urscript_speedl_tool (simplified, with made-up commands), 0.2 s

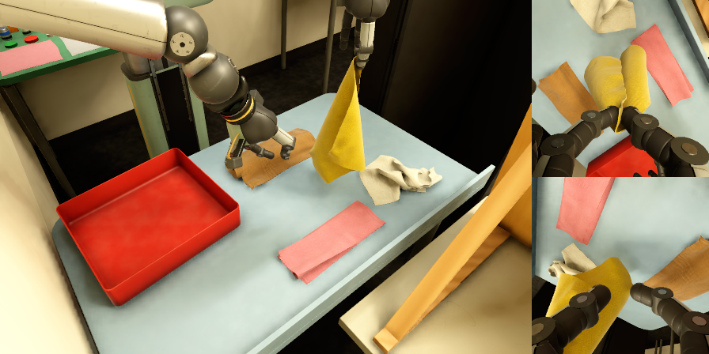R 12 486 557, 41 88 25, -88 31 36, 16, tips 0 -18 145, 23 102 129, 0 16 147, -23 103 129. L 179 341 670, 5 100 -5, -3 -4 -100, 0, tips 0 8 146, 23 -77 145, 0 -7 148, -23 -78 145. Base. Camera 714, -1 70 71, 100 2 0

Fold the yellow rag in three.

right: speedl(in_tool([0.007, 0.001, 0.044, 0.19, -0.26, 0.60]), a=5)
right: rq_move(221)
right: set_thumb([0.000, 0.000, 0.000])
right: set_index([0.000, 0.000, 0.000])
right: set_middle([0.000, 0.000, 0.000])
right: set_ring([0.000, 0.000, 0.000])
left: speedl(in_tool([0.002, 0.002, -0.015, -0.02, -0.02, 0.43]), a=5)
left: rq_move(255)
left: set_thumb([0.000, 0.000, 0.000])
left: set_index([0.000, 0.000, 0.000])
left: set_middle([0.000, 0.000, 0.000])
left: set_ring([0.000, 0.000, 0.000])
set_base([0.000, 0.000, 0.00])
